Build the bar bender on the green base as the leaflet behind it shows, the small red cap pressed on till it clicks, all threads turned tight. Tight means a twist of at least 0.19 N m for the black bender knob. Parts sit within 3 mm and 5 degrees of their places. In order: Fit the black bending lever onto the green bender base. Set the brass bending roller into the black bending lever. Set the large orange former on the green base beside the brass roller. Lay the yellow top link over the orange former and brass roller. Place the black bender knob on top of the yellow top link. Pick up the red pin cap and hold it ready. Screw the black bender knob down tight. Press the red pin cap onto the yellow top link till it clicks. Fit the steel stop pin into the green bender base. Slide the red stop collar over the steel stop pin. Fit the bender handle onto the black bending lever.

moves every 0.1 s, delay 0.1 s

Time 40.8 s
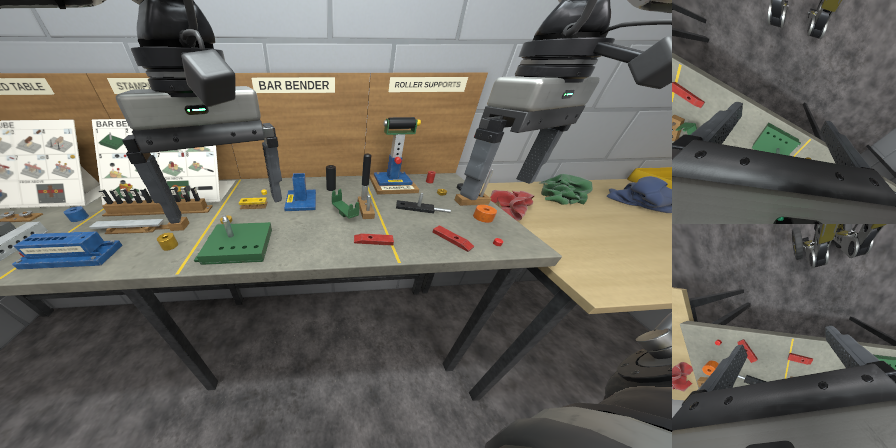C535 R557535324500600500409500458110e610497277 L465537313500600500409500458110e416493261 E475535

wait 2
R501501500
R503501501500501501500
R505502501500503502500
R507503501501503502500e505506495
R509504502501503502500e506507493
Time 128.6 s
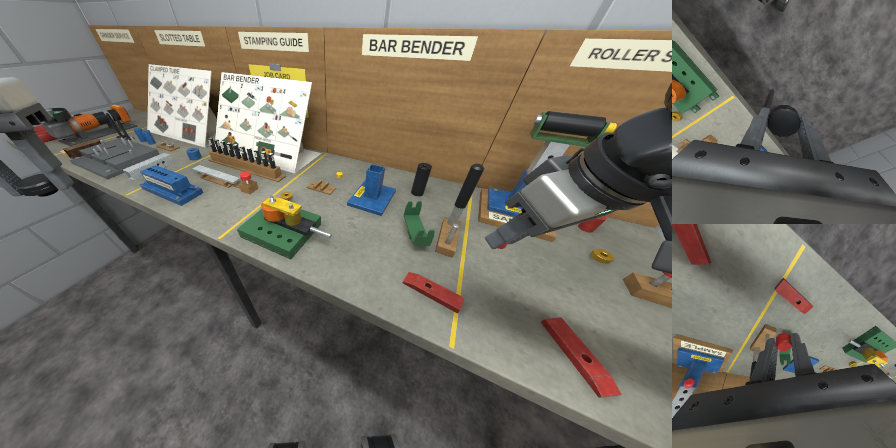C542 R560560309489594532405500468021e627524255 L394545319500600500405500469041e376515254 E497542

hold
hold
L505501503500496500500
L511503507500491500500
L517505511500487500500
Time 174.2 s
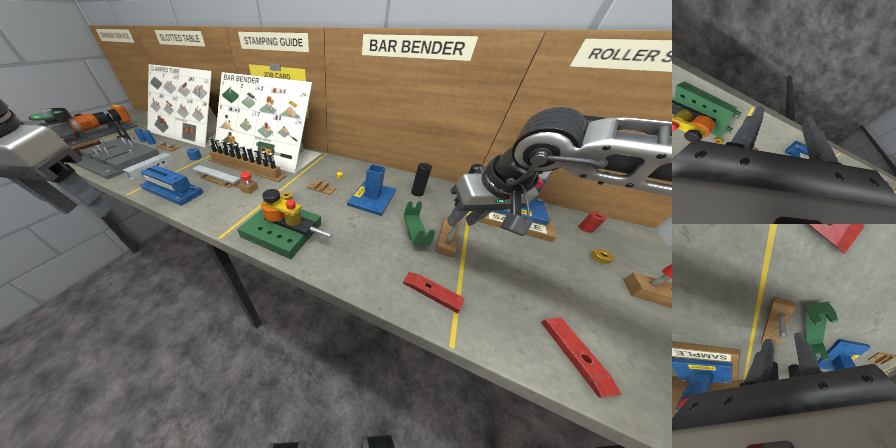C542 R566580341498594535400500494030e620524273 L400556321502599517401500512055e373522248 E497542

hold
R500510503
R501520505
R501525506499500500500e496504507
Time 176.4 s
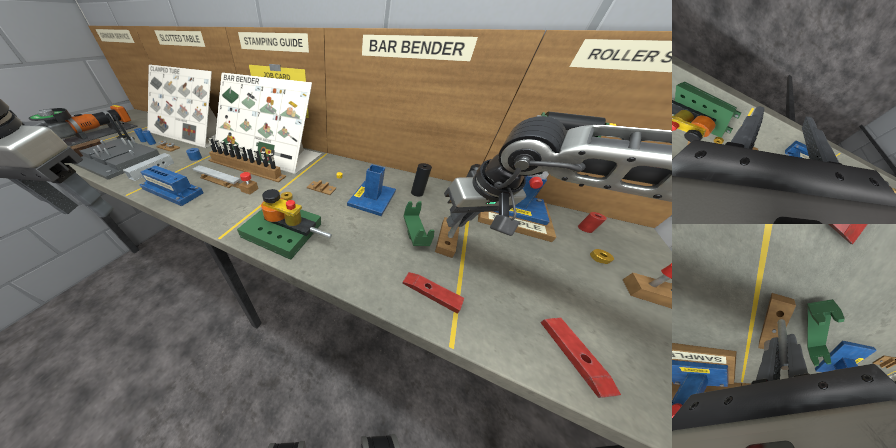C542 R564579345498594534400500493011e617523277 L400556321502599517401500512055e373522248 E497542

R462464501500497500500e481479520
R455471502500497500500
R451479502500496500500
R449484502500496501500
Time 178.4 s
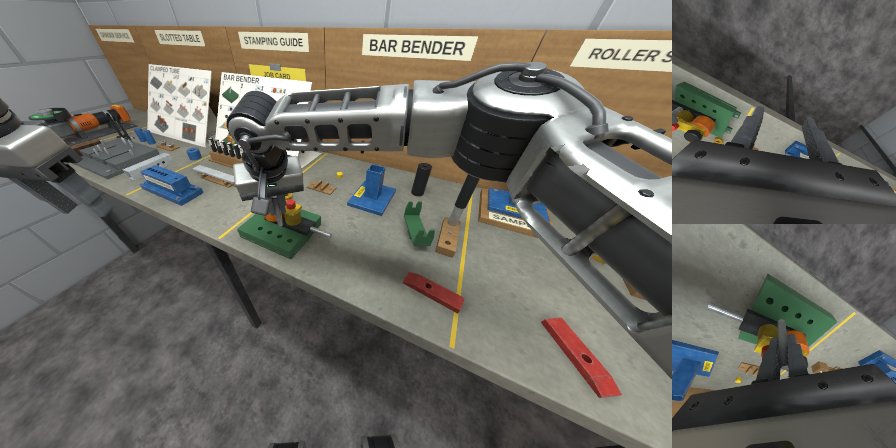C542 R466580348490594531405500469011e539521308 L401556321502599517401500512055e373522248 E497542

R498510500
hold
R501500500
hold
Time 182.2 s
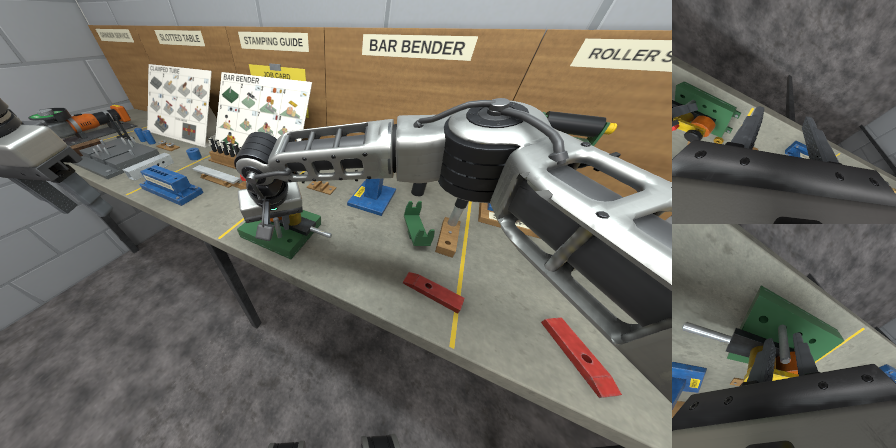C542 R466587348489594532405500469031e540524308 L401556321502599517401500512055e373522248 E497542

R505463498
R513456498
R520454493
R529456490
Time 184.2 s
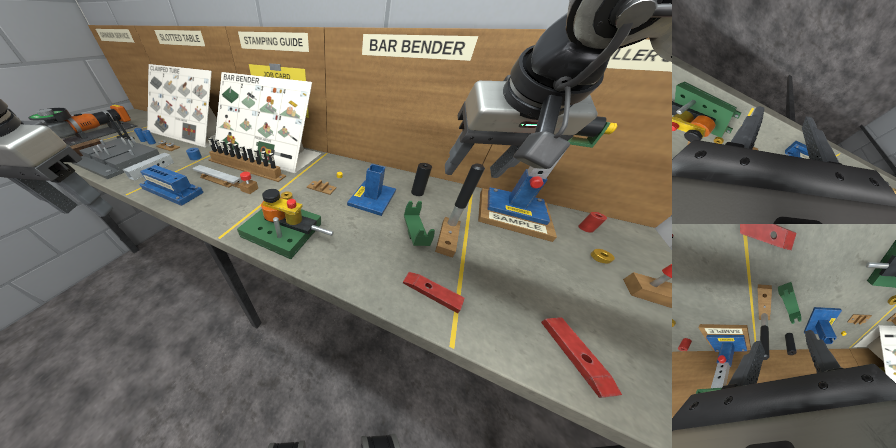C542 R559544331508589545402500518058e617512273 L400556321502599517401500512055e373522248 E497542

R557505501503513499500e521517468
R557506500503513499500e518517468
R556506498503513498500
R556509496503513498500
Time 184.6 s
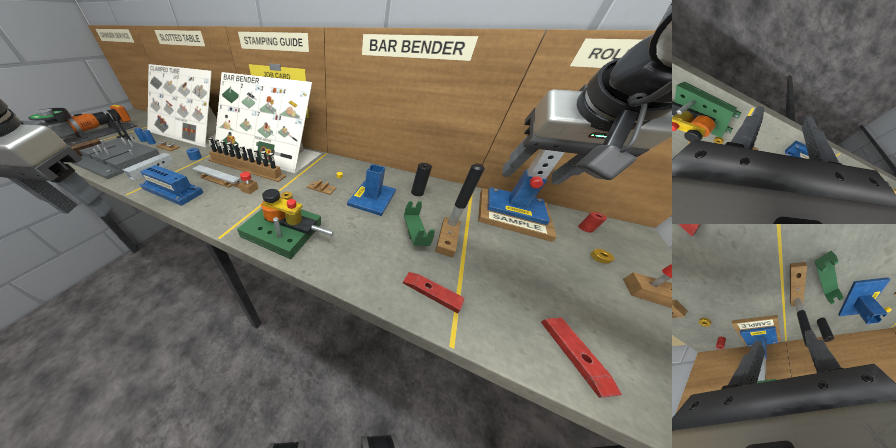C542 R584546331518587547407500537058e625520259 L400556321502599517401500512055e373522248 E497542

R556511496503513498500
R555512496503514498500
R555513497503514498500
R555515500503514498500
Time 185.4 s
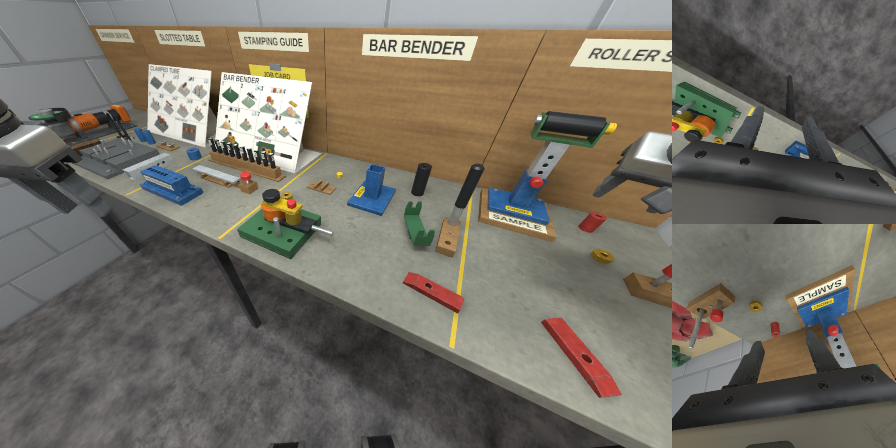C542 R631560333537582543425500566058e630532242 L400556321502599517401500512055e373522248 E497542

R545523521
R542524526
R538525528
R532523528
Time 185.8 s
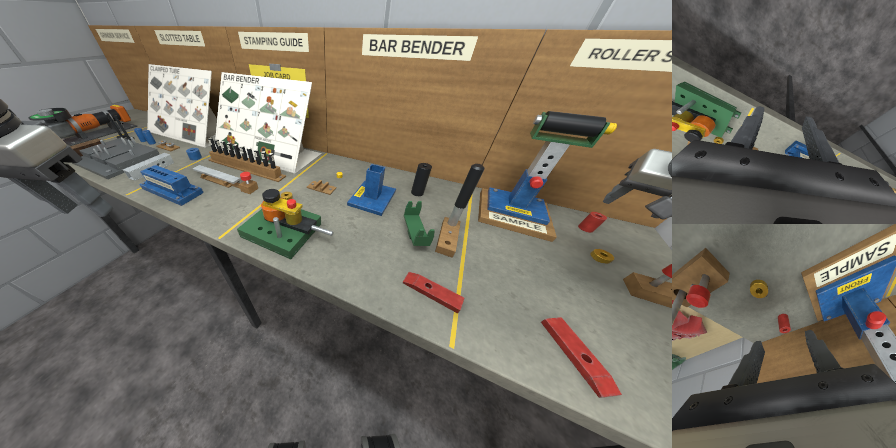C542 R650570343538582543425500566058e629530247 L401556321502599517401500512055e373522248 E497542

R526520527e494492527
R519516523e493492526
R514513520
R512512519
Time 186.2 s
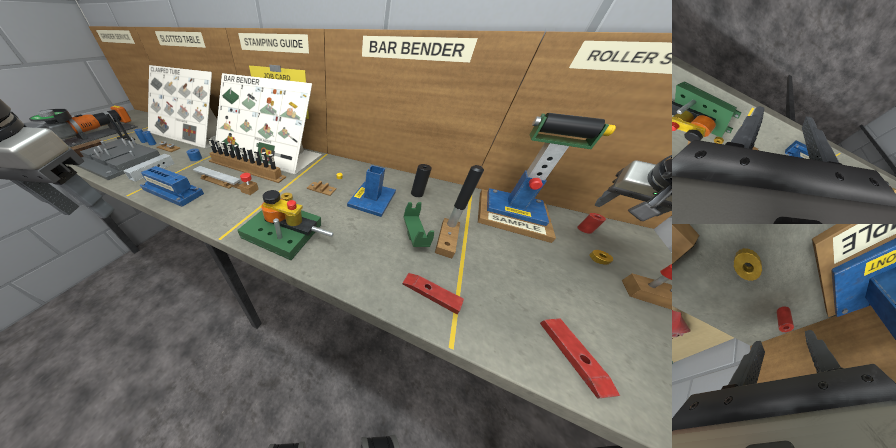C542 R660578352538582543425500566058e627528258 L400557321502599516401500512055e373522248 E497542

R511512518
R511512517
R509510515
R505506509
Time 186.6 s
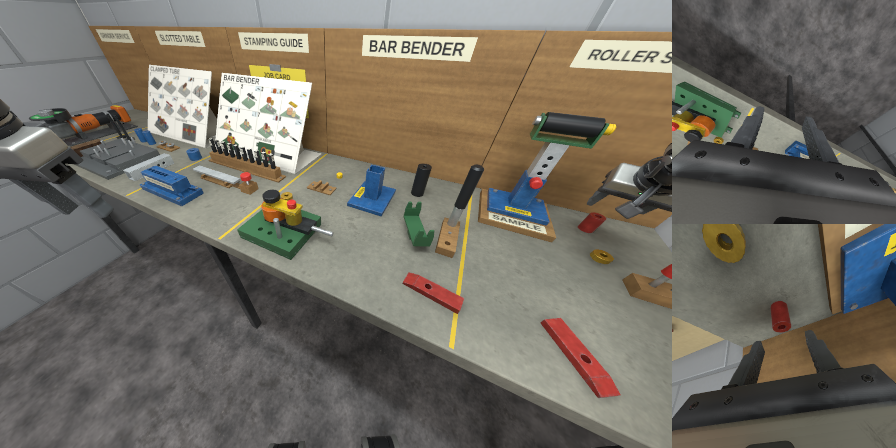C542 R664584359538582543425500566058e623529267 L400556321502599517401500512055e373522248 E497542

hold
hold
hold
hold
R503510501500501499500
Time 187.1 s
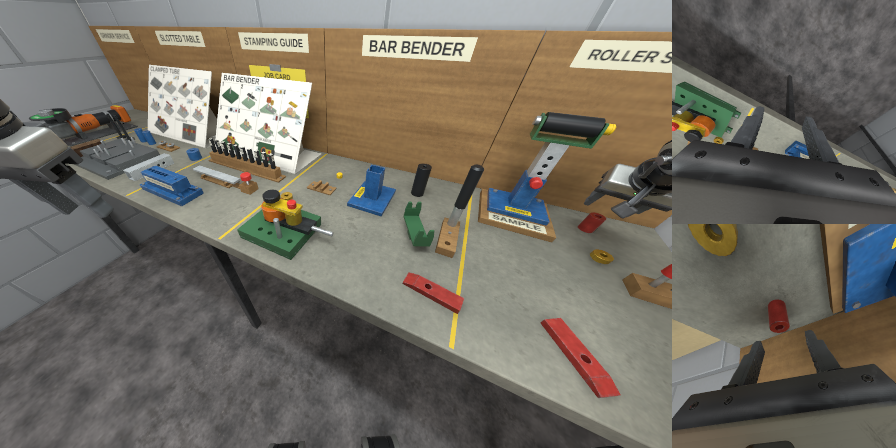C542 R665584360538582543425500566058e622529268 L401556321502599517401500512055e373522248 E497542

R506520501
R507525503
R506523505
R505519505
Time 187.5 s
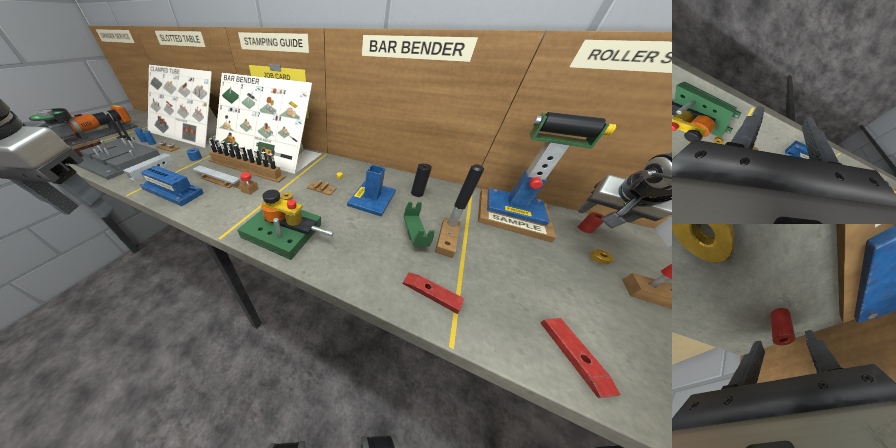C542 R667594361539582543425500567058e620532272 L401556321502599517401500512055e373522248 E497542

R503515504
R502508502
hold
R500500500
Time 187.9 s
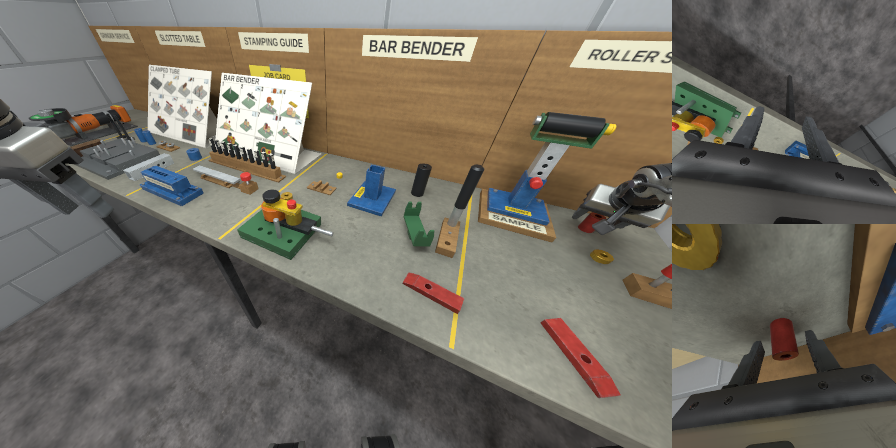C542 R669597362539582543425500567058e619535275 L401556321502599517401500512055e373522248 E497542

R499500500500501500460
R500500500500501500460
R500500500500500500462
hold
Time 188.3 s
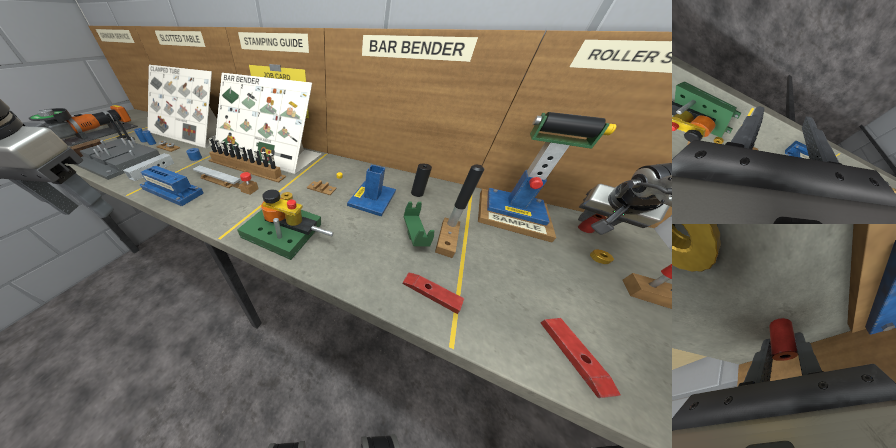C542 R668598362539582543426500567031e619535275 L400557321502599517401500512055e373522248 E497542

hold
hold
R496490496500499500500
R492480490500498500500
R485471480500497500500
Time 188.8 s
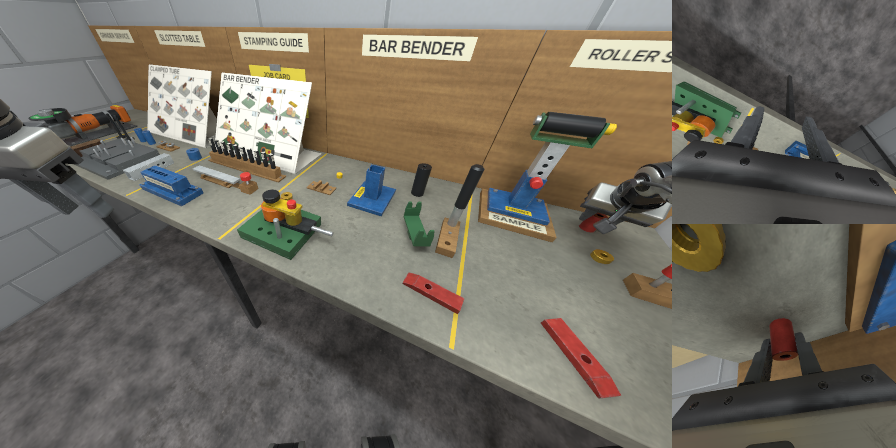C542 R667594360538582543425501566032e621532271 L400557321502599516401500512055e373522248 E497542

R476466472500496500500
R469465470500495500500
R465466472500494500500
R462467475500494501500
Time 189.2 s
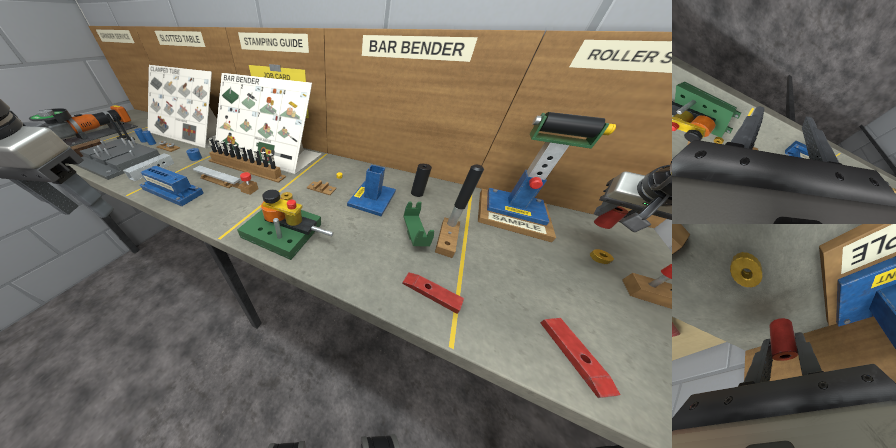C542 R654580348535582546420501560032e628530251 L400556321502599516401500512055e373522248 E497542

R459468478500494501500
R456470481500494500500
R454472484500495500500
R452474486500495500500
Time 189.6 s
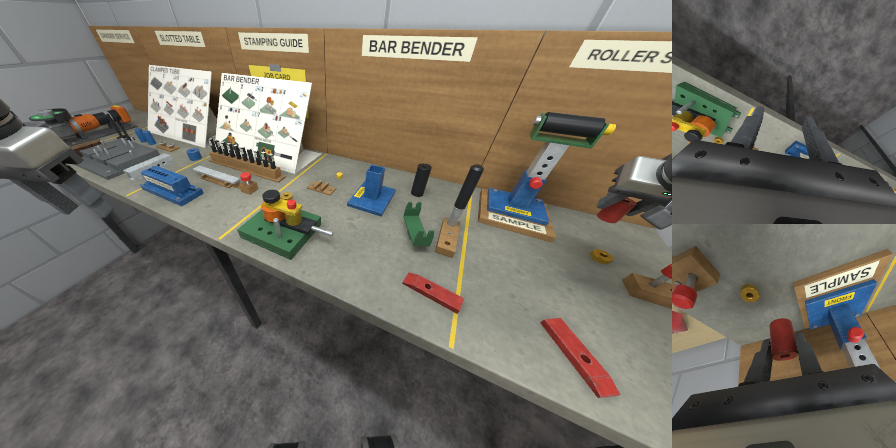C542 R636567340531582549416500554032e630532242 L400556321502599516401500512055e373522248 E497542

R450475488500494500500
R449477490499494500500
R447479493499494500500
R446480495500494501500
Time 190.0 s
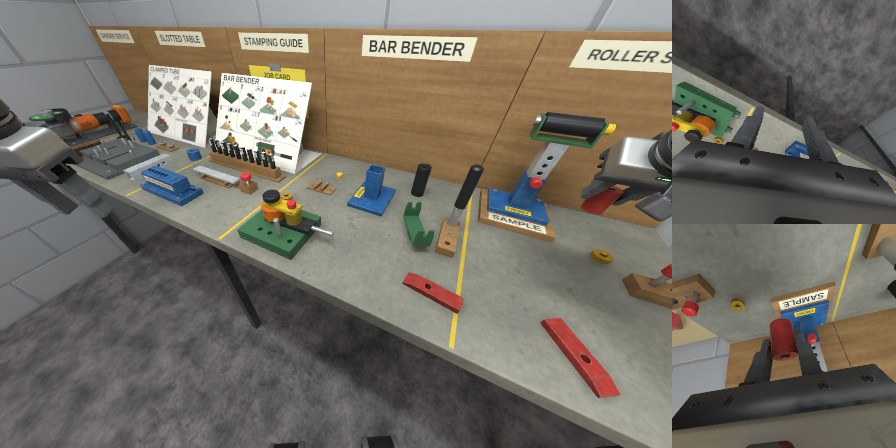C542 R614557335528582551411501546032e629530244 L400556321502599516401500512055e373522248 E497542

R446481496500494501500
R445483497500495500500e494484525
R445484498500495500500e492480529
R445485499500494500500e489476530
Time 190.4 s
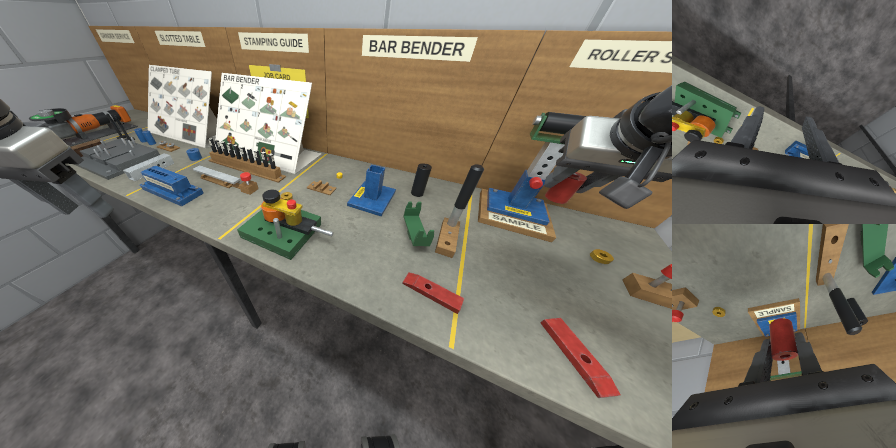C542 R591549333523581553408501539032e627524255 L400556321502599516401500512055e373522248 E497542

R445488500499494500500e485476534
R445489502500494500500e481476536
R444490503500494500500e478476536
R444491503500494501500e473476536
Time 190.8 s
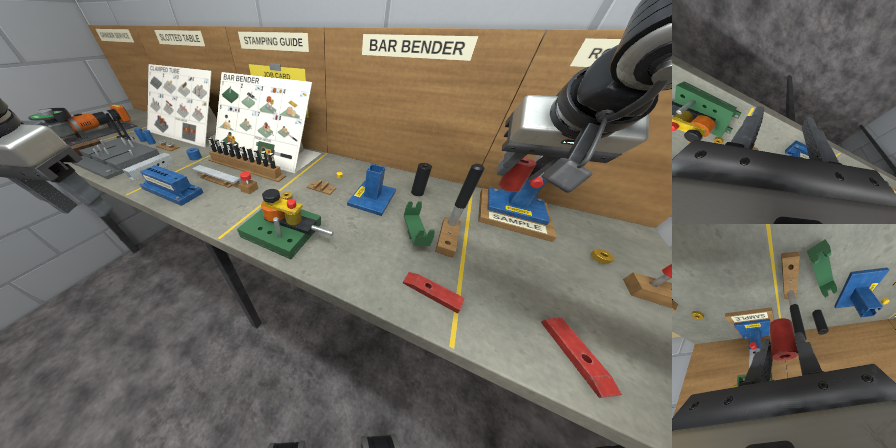C542 R567545334519582554405501531032e619513270 L400556321502599517401500512055e373522248 E497542

R444492504500495501500e469478536
R445494505500495500500e465479534
R445495506500494500500e462481532
R444496506501494500500e460484530
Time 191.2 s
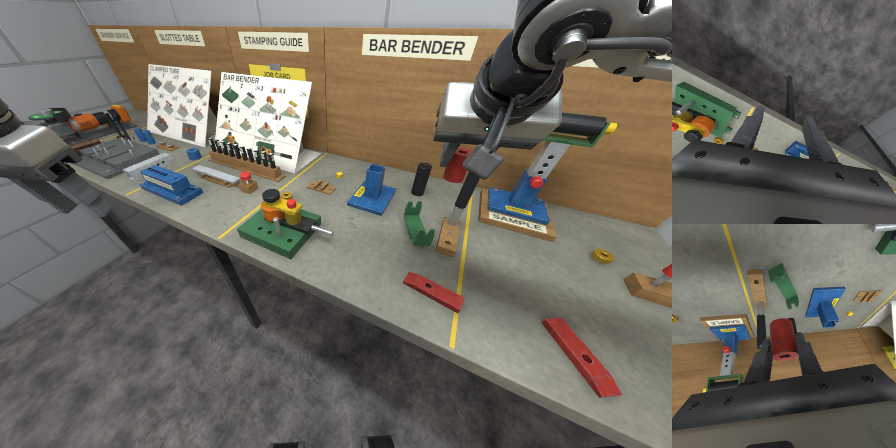C542 R543542336514582555403501524032e604504285 L401556321502599516401500512055e373522248 E497542

R444497506501494501500e458487527
R445500507500494501500e456490524
R445501508500495500500
R445504508500495500500
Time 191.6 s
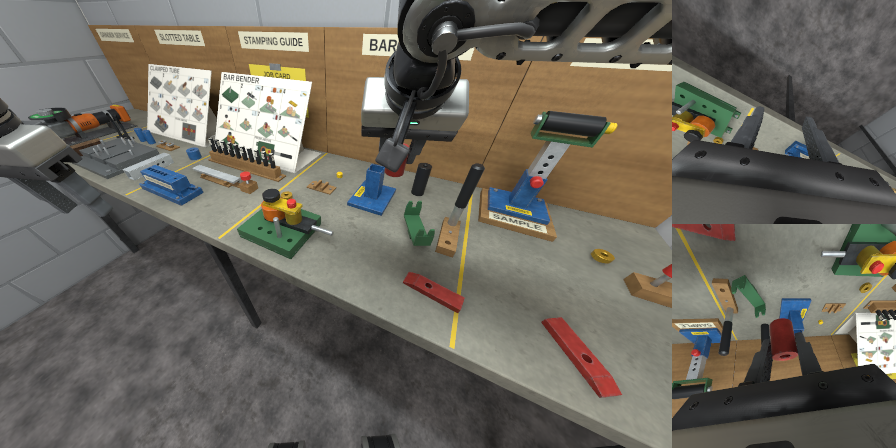C542 R519542339510582556401501516032e584499296 L400556321502599516401500512055e373522248 E497542

R445506509501494500500
R446508510501494500500
R447511510500494500500
R448516510500494501500
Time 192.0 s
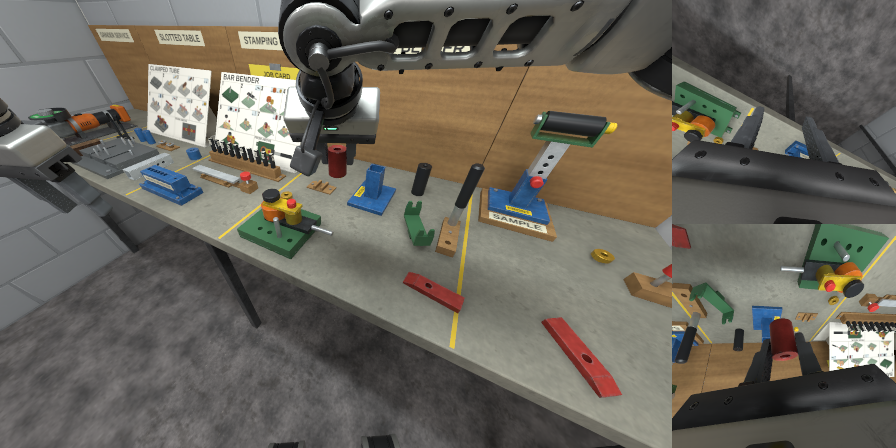C542 R495546343505582557400501507032e563500303 L401556321502599517401500512055e373522248 E497542

R450520510501494501500
R453525510501494500500
R458530510500494500500
R467532508500495500500
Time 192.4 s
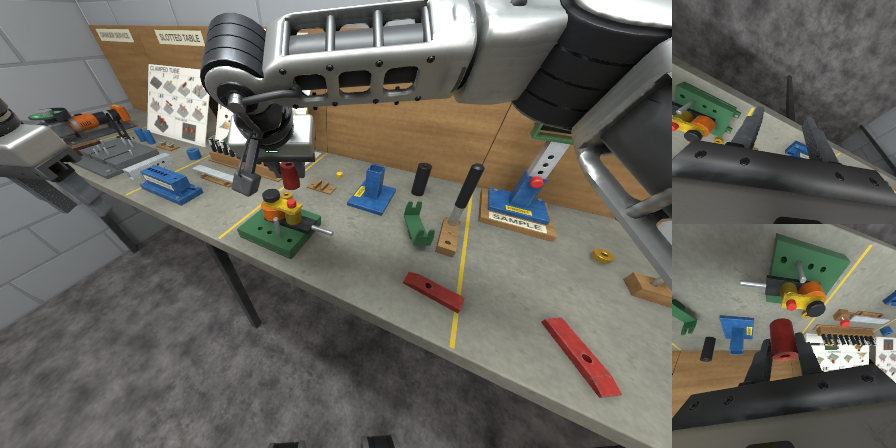C542 R474557347500582557400501499032e545507305 L401556321502599517401500512055e373522248 E497542

R478531506501496500500
R488526504
R494521503
R496519501
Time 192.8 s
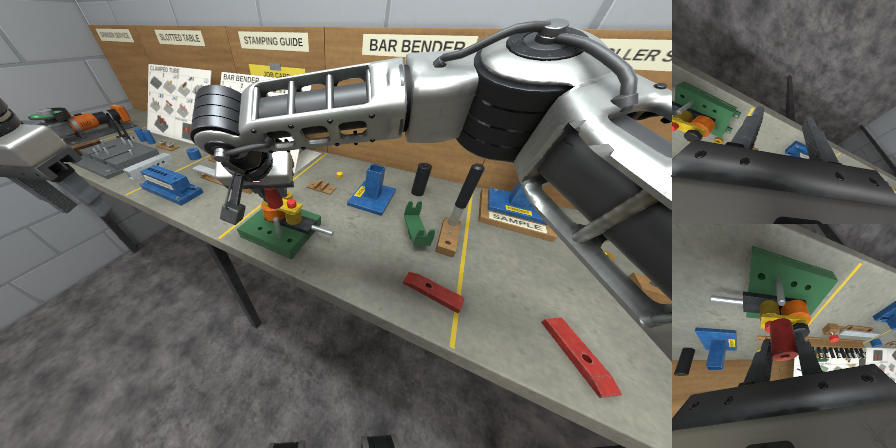C542 R467568349498582558400501495032e538513306 L401556321502599517401500512055e373522248 E497542

R498517501500499500500
R499510501
hold
hold
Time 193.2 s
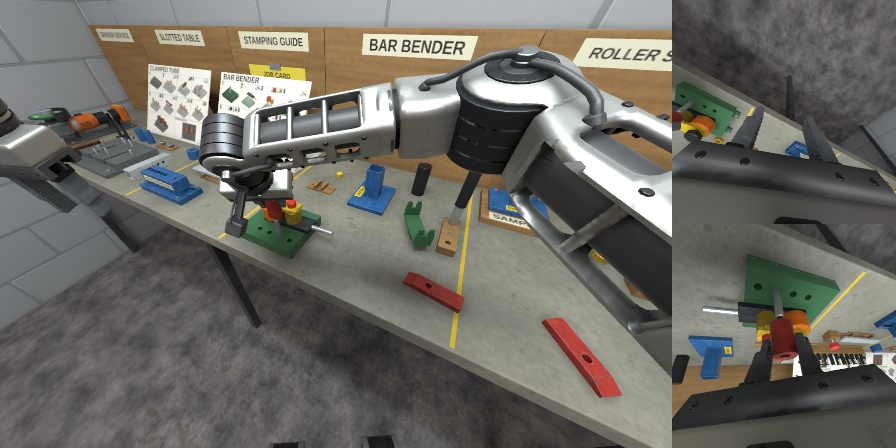C542 R466573349498582558400501494032e538516306 L401556321502599516401500512055e373522248 E497542

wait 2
R500504497
R500508495500500501500
R499506497
R500502500
R499500500
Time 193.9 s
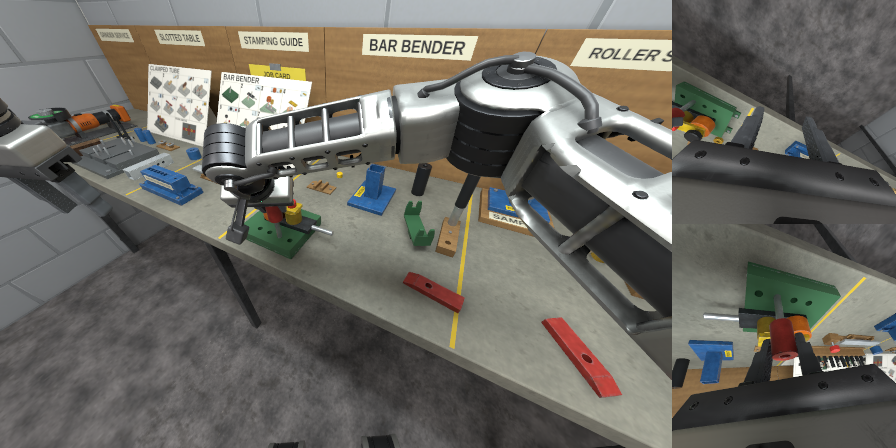C542 R466576348497582558400500495032e538517307 L400556321502599516401500512055e373522248 E497542

R498500498
R499499497
R501500498
R503500500
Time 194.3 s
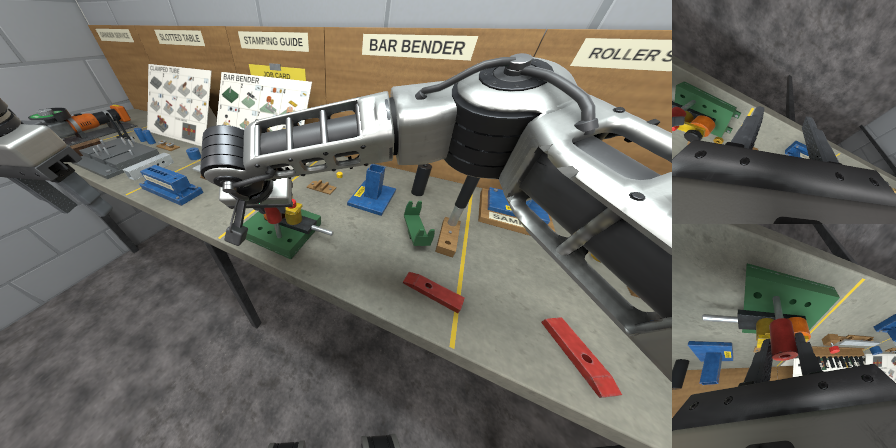C542 R466576347497582558400500494032e538517307 L401556321502599516401500512055e373522248 E497542

R502500501
R500500502
R499502501
R499511500
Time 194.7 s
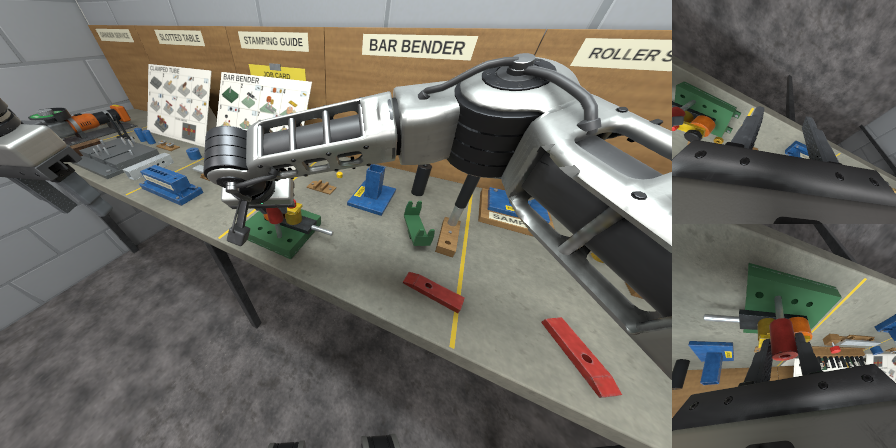C542 R466576348497582558400500495032e538518307 L401556321502599517401500512055e373522248 E497542

R500519499
R500524499
R500524499
R500518499
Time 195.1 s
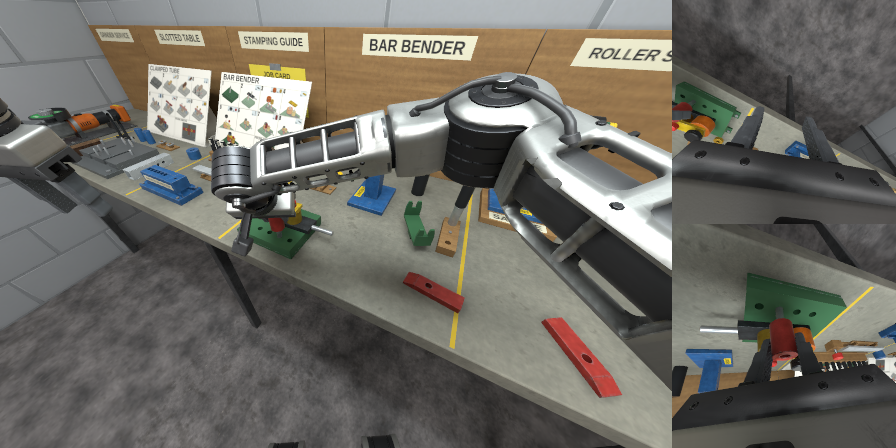C542 R466584348497582558400500495032e537521307 L401556321502599516401500512055e373522248 E497542

R500511500
R500505500
hold
hold
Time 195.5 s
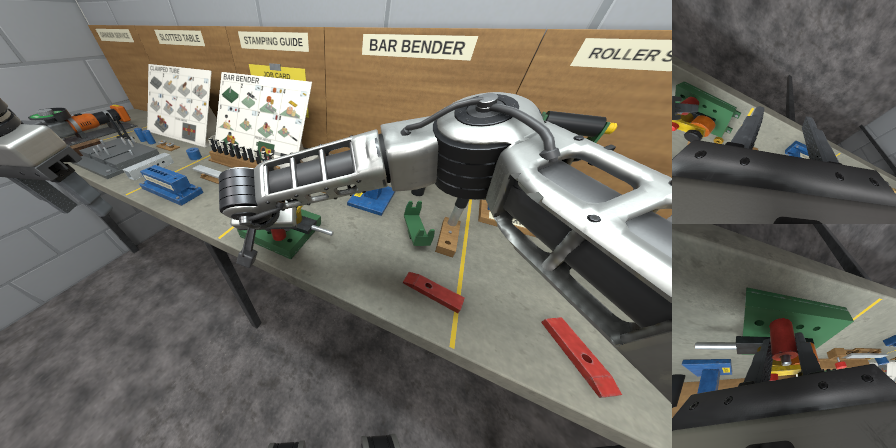C542 R466589348497582558400500494032e536524308 L401556321502599517401500512055e373522248 E497542

R500501500500500500515
hold
hold
hold
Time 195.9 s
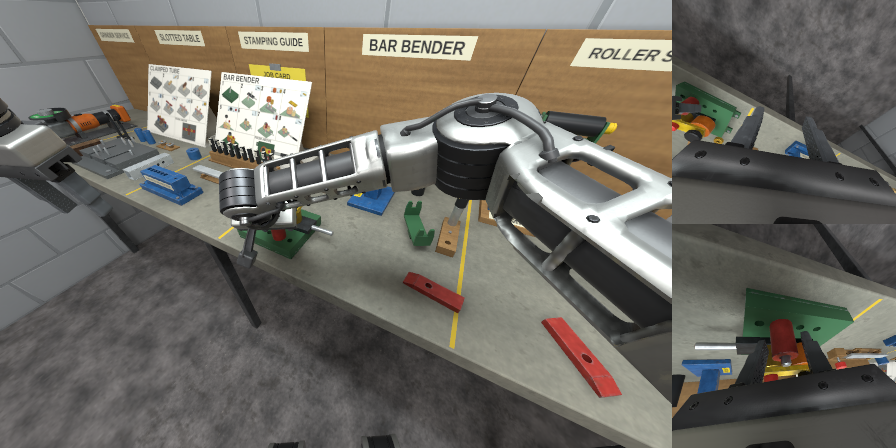C542 R466590348497582558400500494047e536524308 L401556321502599517401500512055e373522248 E497542

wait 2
R500489500
R501478500500501500510
R504470500
R510469500501503500500
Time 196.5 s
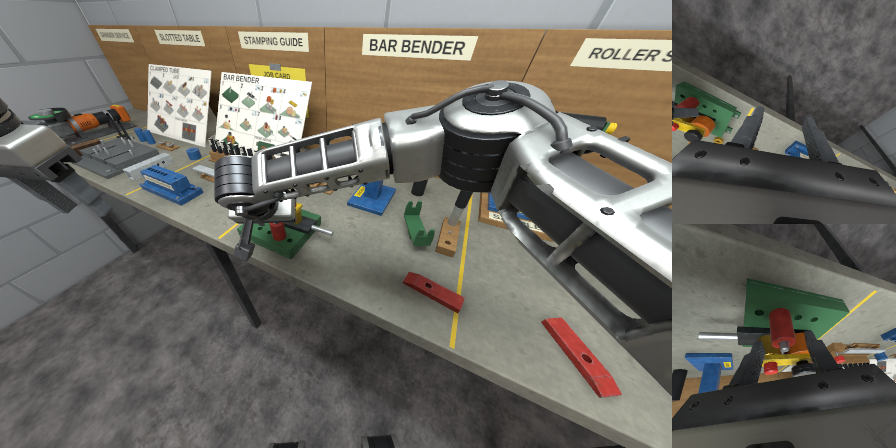C542 R467582348497582558400500495057e538520307 L401556321502599517401500512055e373522248 E497542

R525471499503505500500
R541476499505507500500
R550482500505507500500
R552488500505508499500
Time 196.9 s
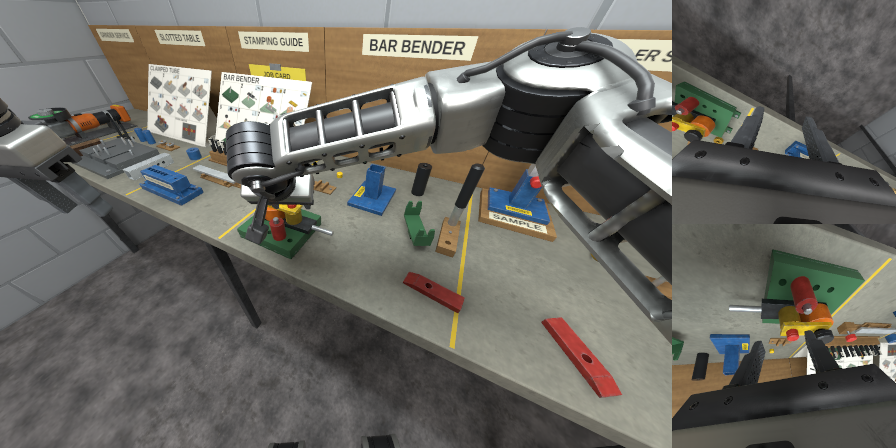C542 R482571347502578563400500504057e551512308 L400556321502599517401500512055e373522248 E497542

R553492499505508499500
R554494499505508499500
R554496499504508499500
R554496500504508499500
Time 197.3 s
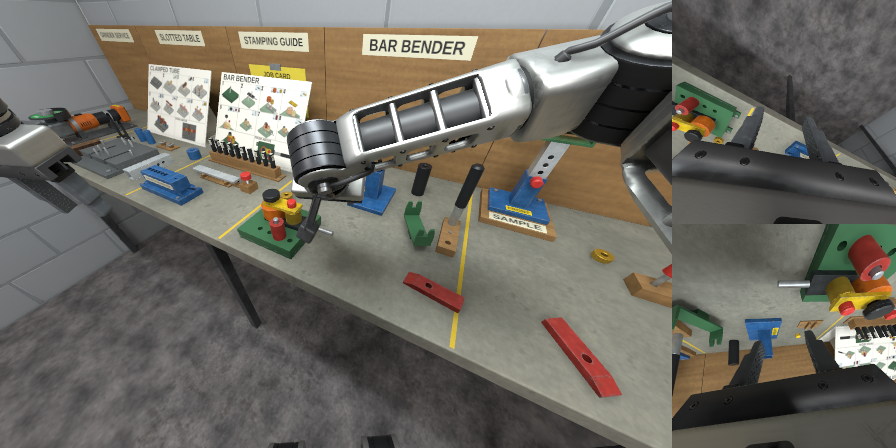C542 R505568347511573568401500516057e568508305 L400556321502599517401500512055e373522248 E497542

R553497500505508499500
R554499500505508498500
R554500500505508498500
R554500500505508498500
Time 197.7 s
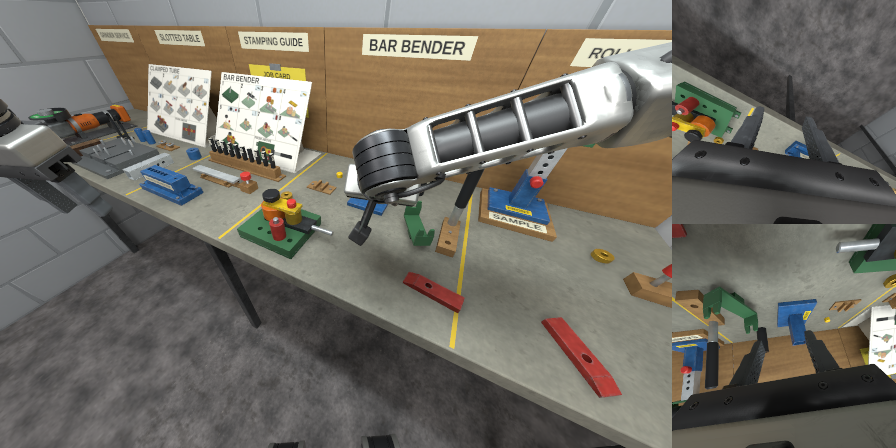C542 R529567347520567571404500527057e586508300 L400556321502599517401500512055e373522248 E497542

R554500501504508498500e536501480
R554501501504507498500e534503478
R553503502505507498500e534507477
R552504503505508498500
